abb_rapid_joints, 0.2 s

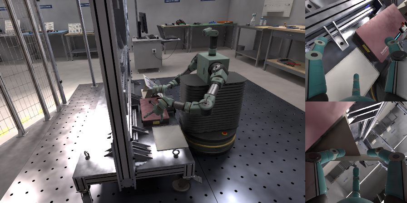R joints 29 31 -49 96 30 -144 141, 519 -411 493, 36 -86 -35, 30 -25 92, 59, tips 0 -38 139, 32 19 140, -33 19 140. L joints 51 50 -55 91 108 -67 128, 570 214 538, 30 -60 -74, -21 -80 56, 142, tips 0 82 146, 71 -41 147, -71 -40 147. Torso joints 33. Base. Camera 699 1516 1306, -9 -89 -44, -99 12 -4
T_ROB_R: MoveAbsJ [29.4,31.0,-48.6,95.5,29.6,-143.9,141.1], vmax, fine, tool0;
T_ROB_R: g_MoveTo 59.1;
T_ROB_R: Set_thumb [0.0,-37.6,139.5];
T_ROB_R: Set_index [32.3,18.8,139.7];
T_ROB_R: Set_middle [-32.6,18.9,139.5];
T_ROB_L: MoveAbsJ [51.0,50.3,-55.0,91.3,108.3,-67.3,128.1], vmax, fine, tool0;
T_ROB_L: g_MoveTo 142.1;
T_ROB_L: Set_thumb [0.0,81.6,146.4];
T_ROB_L: Set_index [70.9,-41.2,146.6];
T_ROB_L: Set_middle [-71.0,-40.4,147.0];
Set_torso [32.9];
Set_base [0.0,0.0,0.0];

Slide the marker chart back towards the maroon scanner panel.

T_ROB_R: MoveAbsJ [28.2,32.7,-47.8,107.1,29.4,-146.3,134.7], vmax, fine, tool0;
T_ROB_R: Set_thumb [0.0,-37.6,139.6];
T_ROB_R: Set_index [32.6,18.9,139.8];
T_ROB_R: Set_middle [-32.8,19.1,139.6];
T_ROB_L: Set_index [70.8,-41.9,146.5];
T_ROB_L: Set_middle [-70.9,-39.9,147.3];
Set_base [0.0,-0.2,0.0];
